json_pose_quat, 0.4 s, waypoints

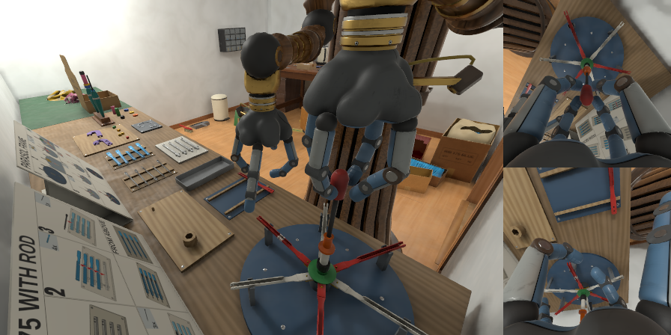R 474 -228 153, 0 0 -100, -17 99 0, 28, tips 0 -24 163, 144 0 160, 0 24 162, -146 0 157. L 624 -41 280, 0 0 -100, 48 88 0, 32, tips 0 26 179, 26 0 179, 0 -26 179, -25 0 178. Base. Camera 930 -41 484, -76 -37 -53, -41 91 -5
{"right": {"position": [0.474, -0.228, 0.153], "rotation": [0.002, -0.083, 0.997, 0.002], "gripper": 0.028, "thumb": [0.000, -0.024, 0.163], "index": [0.144, 0.000, 0.160], "middle": [0.000, 0.024, 0.162], "ring": [-0.146, 0.000, 0.157]}, "left": {"position": [0.624, -0.041, 0.280], "rotation": [0.001, -0.249, -0.969, -0.001], "gripper": 0.032, "thumb": [0.000, 0.026, 0.179], "index": [0.026, 0.000, 0.179], "middle": [0.000, -0.026, 0.179], "ring": [-0.025, 0.000, 0.178]}, "base": [0.000, 0.000, 0.000]}

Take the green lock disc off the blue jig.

{"right": {"position": [0.475, -0.227, 0.153], "rotation": [0.001, -0.079, 0.997, 0.000], "index": [0.147, 0.000, 0.157]}, "left": {"position": [0.625, -0.041, 0.279], "rotation": [-0.001, -0.612, -0.791, 0.001], "gripper": 0.020, "thumb": [0.000, 0.020, 0.179], "index": [0.022, 0.000, 0.179], "middle": [0.000, -0.020, 0.179], "ring": [-0.021, 0.000, 0.179]}, "base": [0.000, -0.001, -0.001]}
